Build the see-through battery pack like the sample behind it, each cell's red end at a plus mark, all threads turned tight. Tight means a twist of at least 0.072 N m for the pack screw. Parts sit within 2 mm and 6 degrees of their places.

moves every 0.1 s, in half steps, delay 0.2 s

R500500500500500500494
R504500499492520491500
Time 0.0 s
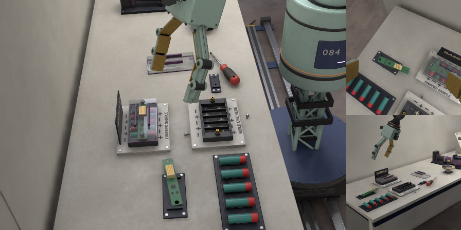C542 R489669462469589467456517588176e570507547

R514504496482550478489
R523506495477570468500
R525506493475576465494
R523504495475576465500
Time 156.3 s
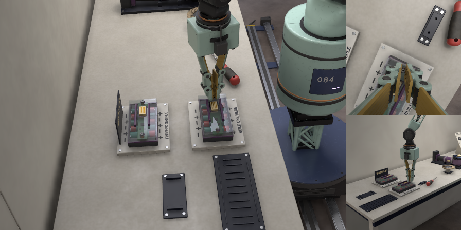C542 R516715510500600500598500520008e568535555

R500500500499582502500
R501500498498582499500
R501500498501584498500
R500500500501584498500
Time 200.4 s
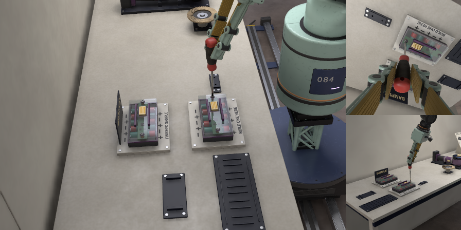C542 R519677511462592488531500405032e607518585

R500504500501510498500
hold
hold
R500504500500502500500
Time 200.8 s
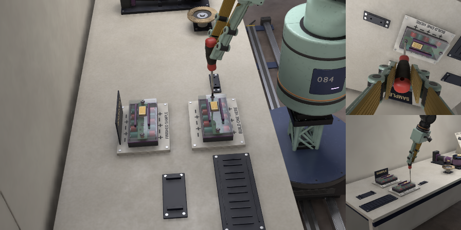C542 R519677511462592490525500403033e607518584

hold
hold
R500502500500498500500
R500498500500496500500
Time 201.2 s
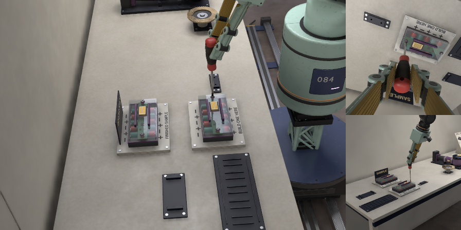C542 R519677511461592491524500403033e607518584

R500494500
R500488500
R500480500
R500474500
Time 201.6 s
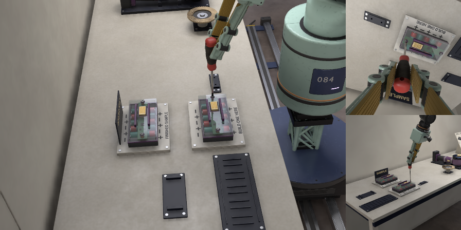C542 R519676511462592490526500403032e608518585

R500482500
R500494500
hold
hold
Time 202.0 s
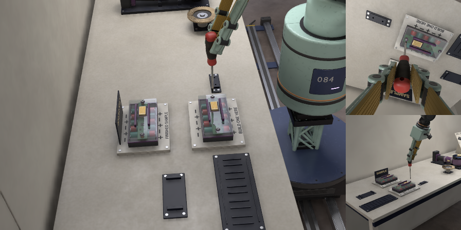C542 R519672511462592490526500403032e610518587

R503494471500494500500
R503490442500490500500
R503490423501490498500
R502494419498488499500
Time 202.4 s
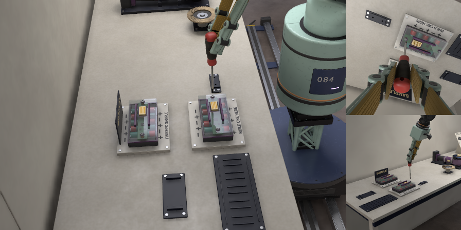C542 R519671507462592489529500404032e609518585

R502496419496486499500
R502500419496486501500
R501506423496486501500
R503512430496488501500
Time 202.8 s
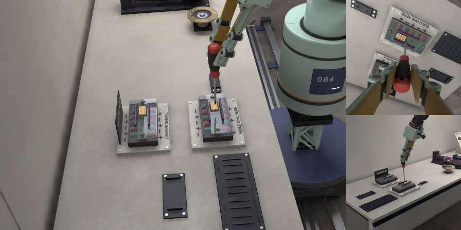C542 R520670490463592487536501407032e604520575

R501516450498492499500
R501518471498494499500
R500512487
hold
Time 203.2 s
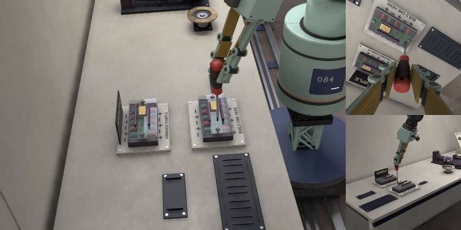C542 R520673477465592485542501409032e600522567

hold
hold
hold
R499504502
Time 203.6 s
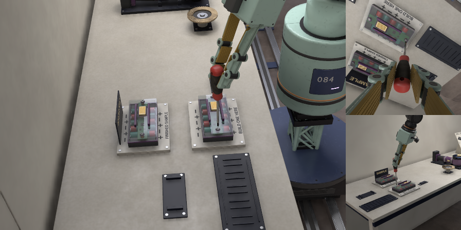C542 R520674476465592483543500410032e600522567

R499510502
R499512502
R500508500
R500504500
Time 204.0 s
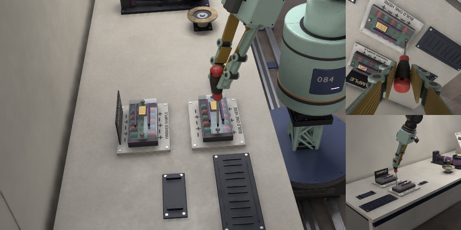C542 R520675477465592483543500410032e600523567

R500504500
R500504500
R500504500
hold
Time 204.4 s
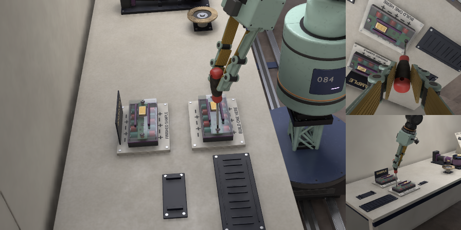C542 R520677476465592483543500410032e599523566

R500504500
hold
hold
R500504500500506500500
R500504500500510500500
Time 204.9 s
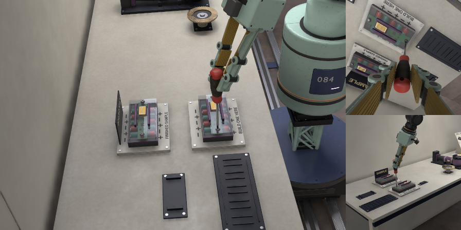C542 R520677476464592483543500410032e599523566

R501504498500512500500
R501504498501512498500
R501504498501512498500
R500504500498510499500
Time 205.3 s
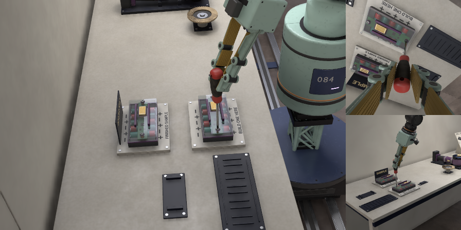C542 R520677476463592486537500407033e600523565

R500504500498506499500
hold
hold
R500504500500506500500
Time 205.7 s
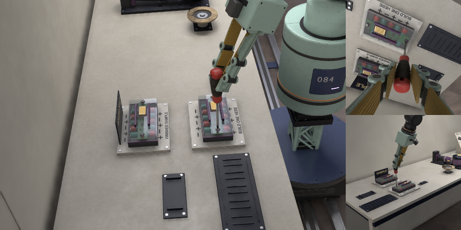C542 R520677476462592487532500405032e599523564

R501504498500510500500
R501504498500512500500
R501504498501512498500
R500504500499514497500
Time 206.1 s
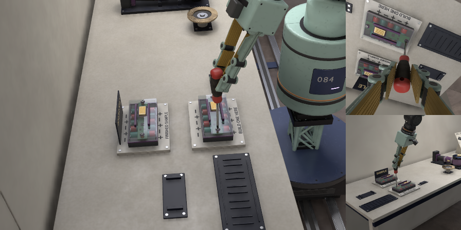C542 R520677476461592490526500403032e599524562

R498504499498512499500
R500504500500508500500
hold
hold
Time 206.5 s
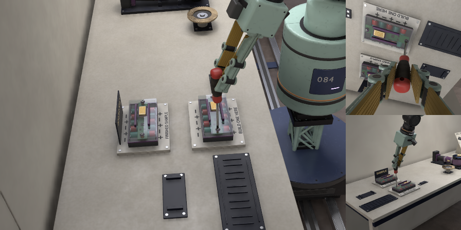C542 R520677476461592493519500402033e599524561

hold
R500504500500504500500
R500504500500510500500
R500504500500512500500
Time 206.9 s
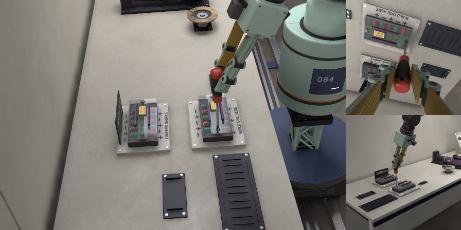C542 R520677476461592493518500402032e599524560

R499504497501512498500
R499504497501514498500
R499504497500512500500
R500504500498508499500
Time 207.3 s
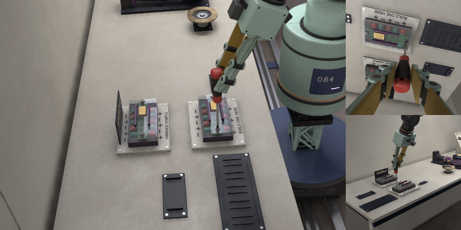C542 R520677476461592497509501400033e599525558

hold
hold
R500504500500506500500
R500504500500510500500
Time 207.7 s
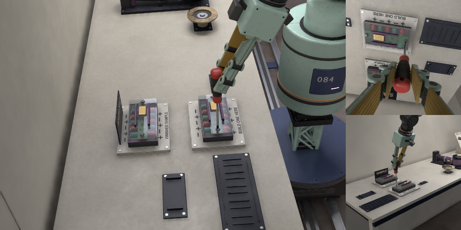C542 R520677475461592498506500400033e598525558

R500504500500512500500
R498504499500514500500
R498504499501514498500
R499504497501512498500
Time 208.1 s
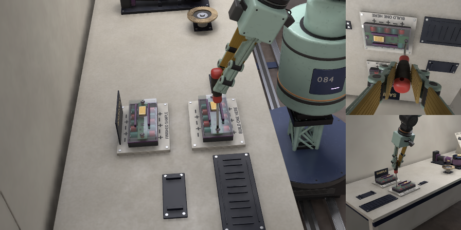C542 R520677475460592500499500400033e598526556

hold
R500504500
R499504502498502499500
hold
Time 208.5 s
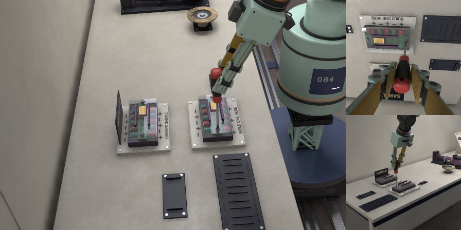C542 R520677475461592503493500400033e598527554

R500504500500502500500
R500504500500506500500
R500504500500510500500
R500504500500510500500
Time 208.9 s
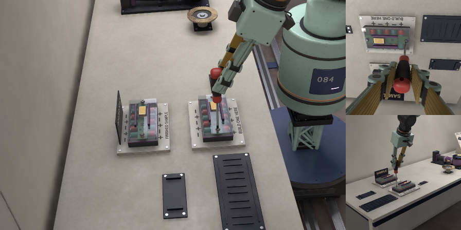C542 R520677475460592503492500400033e598527554

R501504498500510500500
hold
hold
hold
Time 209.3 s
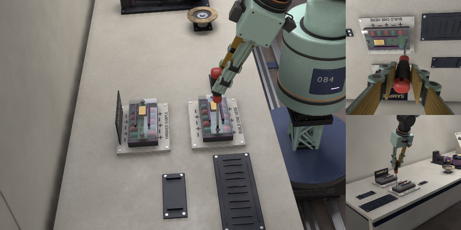C542 R520677475460592505486500401033e597527553

R498504499501506498500
R498504499501510498500
R499504497500512500500
R500504500500514500500
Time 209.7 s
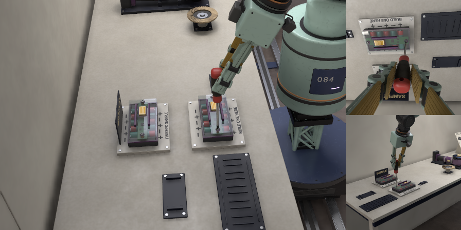C542 R520677475461592506484500401033e597527552

R500504500500514500500
R500504500501512498500
hold
hold
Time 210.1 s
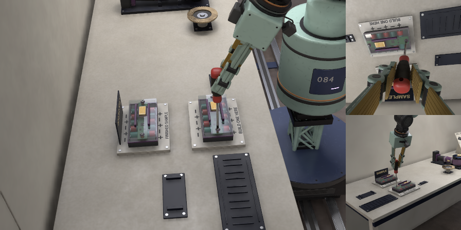C542 R520677475461592510476500403033e596528550

R498504499498502499500
hold
hold
R499500502500498500500
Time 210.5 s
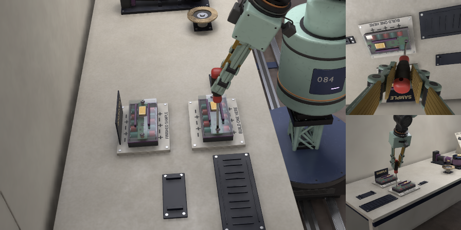C542 R520677475462592510474500403033e596529549

R499498502500496500500
R499492502
R500482500500498500490
R502462507503498499500
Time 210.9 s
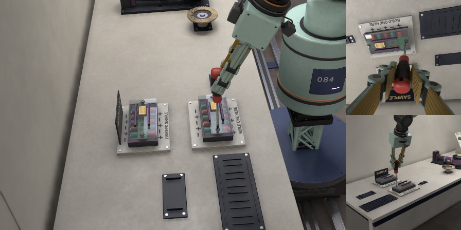C542 R520677475462592509476500403033e596528551

R505446518509494499500
R509454538520474498500
R512476556533454496500
R516498570542446492500
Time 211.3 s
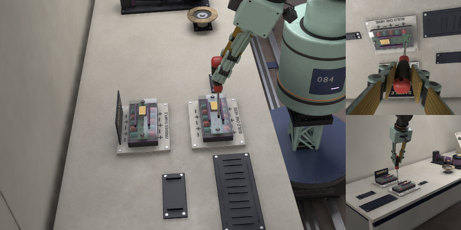C542 R521668479462592512485506401033e599526556

R518512575545446489500
R517522574548446488500
R518528577549448484500
R517536572550450480500
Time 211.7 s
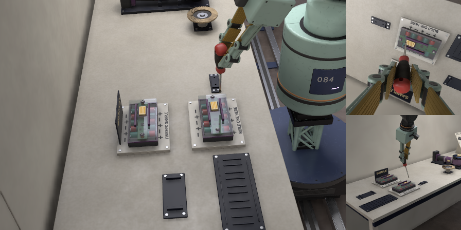C542 R525669494461589523526535410033e601524559

R518542571551454478500
R516548570552454474500
R516552568553456472500
R515556566553458471500
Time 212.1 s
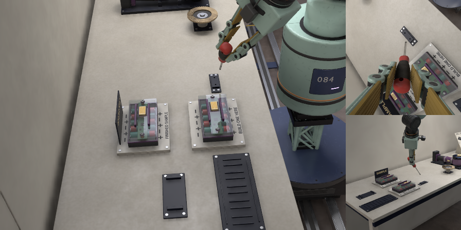C542 R528677510462583540561555443033e599527553

R516560564552460468500
R516564562553462466500
R515566559551464464500
R513568559552466462500
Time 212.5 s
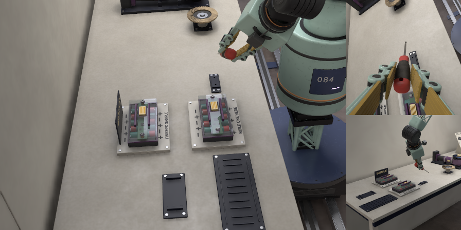C542 R531690523465573558584552486033e592534538

R514570557552468460500
R513572552551472459500
R513572546547474462500
R509568538537480468500
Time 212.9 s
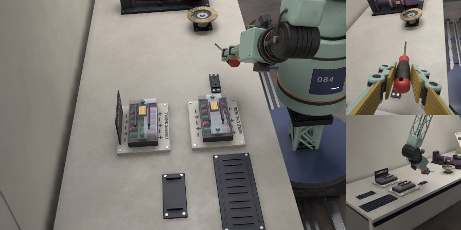C542 R534704535467557575594523523033e583549516

R508562528526488477500
R503556516512494487500
R502552507
R501542503
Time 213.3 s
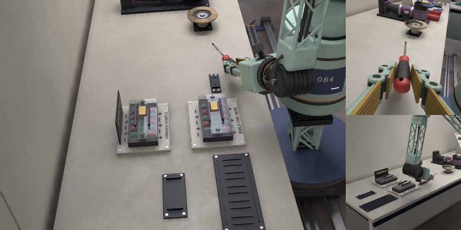C542 R535718541468545583593500536033e575566498

R500530500
R501518498
R500512500
R500506500
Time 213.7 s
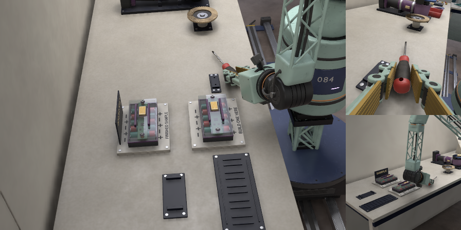C542 R536725542468546583593500536033e573571494

hold
hold
R501502498500500500512
hold
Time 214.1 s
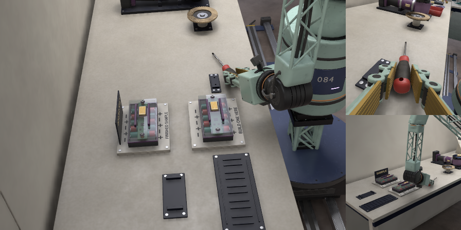C542 R536726542468546583593500536033e573571494

hold
hold
hold
hold
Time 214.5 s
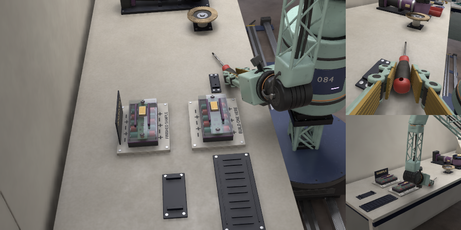C542 R536726542468546583593500536033e573572494

hold
hold
hold
hold
R500468500
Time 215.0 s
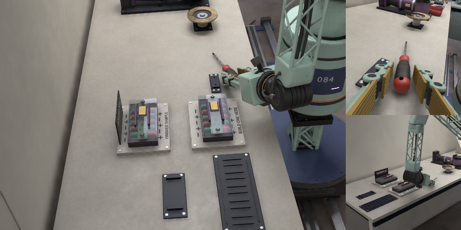C542 R536726542468546583593500536045e573572494

R500436500500500500504
R499406502
R498394499500500500511
R501388503
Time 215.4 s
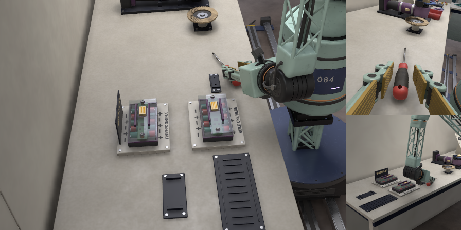C542 R536715541468547582593500536049e577562502

R501396503504500501504
R500414500
R500436500
R499466502
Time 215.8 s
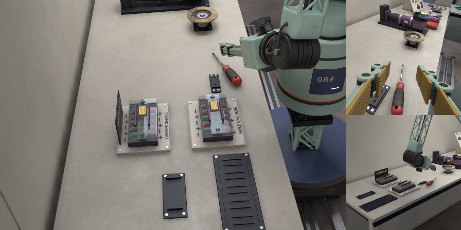C542 R536693542468548582593500537059e585546519

R499488502
hold
hold
hold
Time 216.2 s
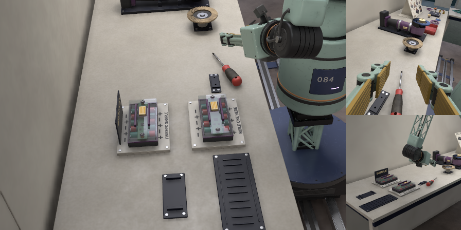C542 R536688542468547582593500536059e586544522

hold
hold
hold
hold
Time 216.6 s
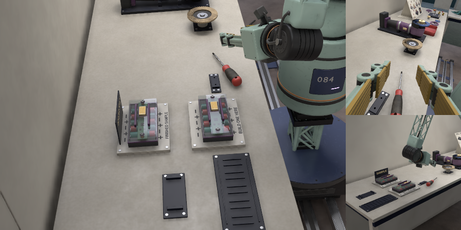C542 R536689542468546583593500536059e586545521

hold
hold
hold
hold
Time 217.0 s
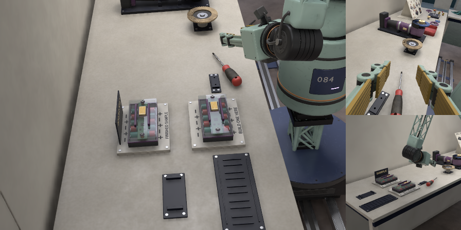C542 R536689542468546583593500536059e586545521

hold
hold
hold
hold
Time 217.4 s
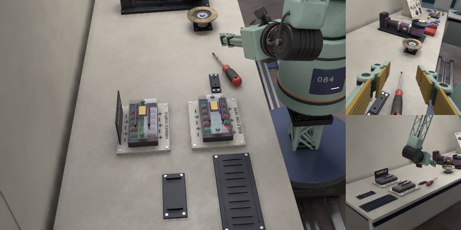C542 R536689542468546583593500536059e586545521

done
